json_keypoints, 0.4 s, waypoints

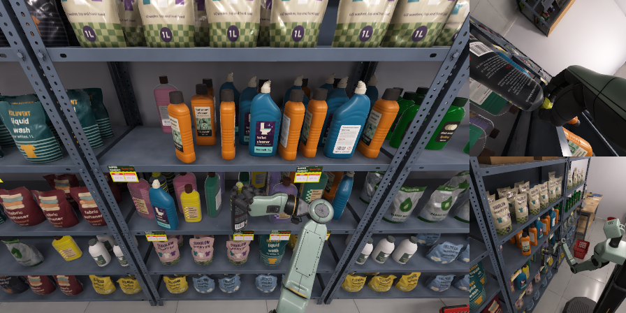R 637 -25 1055, 81 59 4, -59 81 0, 26, tips 20 33 148, 32 78 150, 9 77 150, -13 52 68. Base. Head 0 31. Camera 121 0 1512, 85 0 -52, 0 -100 0
{"arm": {"points": [540.3, -95.8, 1051.1, 650.7, -43.6, 1055.4, 623.5, -6.4, 1055.5], "thumb": [20.3, 32.7, 148.3], "index": [31.6, 78.4, 150.2], "middle": [9.2, 77.3, 149.8], "ring": [-13.4, 51.6, 67.6]}, "base": [0.0, 0.0, 0.000], "head": [0.000, 0.550]}

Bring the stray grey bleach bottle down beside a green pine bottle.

{"arm": {"points": [575.4, -134.9, 1027.9, 680.1, -74.5, 1032.7, 661.3, -49.8, 1032.8], "thumb": [21.9, 60.7, 139.2], "index": [29.1, 63.2, 145.4], "middle": [7.8, 63.4, 143.9], "ring": [-13.4, 51.7, 67.6]}}
